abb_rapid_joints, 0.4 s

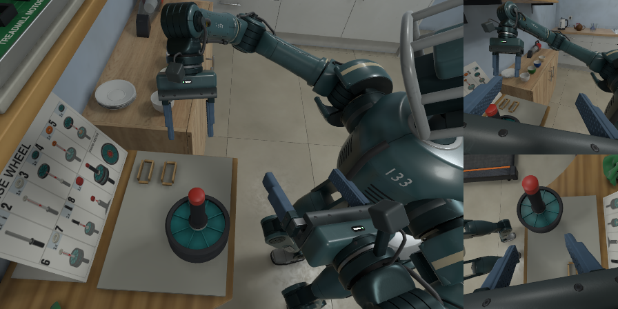R joints 103 43 -70 87 -64 93 -32, 482 -141 1165, 5 50 -87, 100 -9 0, 70. L joints 66 40 -17 122 -65 70 -19, 341 71 1266, 6 -97 -22, -97 -1 -23, 110. Torso joints 363. Base. Camera 527 253 1625, -20 -56 -80, -97 24 7
T_ROB_R: MoveAbsJ [102.8,42.9,-70.3,87.0,-63.5,93.5,-31.6], vmax, fine, tool0;
T_ROB_R: g_MoveTo 69.7;
T_ROB_L: MoveAbsJ [65.5,39.9,-16.7,121.9,-65.2,70.4,-18.6], vmax, fine, tool0;
T_ROB_L: g_MoveTo 110.0;
Set_torso [363.2];
Set_base [0.0,0.0,0.0];

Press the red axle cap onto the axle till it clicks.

T_ROB_R: MoveAbsJ [102.7,43.3,-70.2,87.1,-63.5,93.8,-31.8], vmax, fine, tool0;
Set_base [-0.1,0.3,0.0];
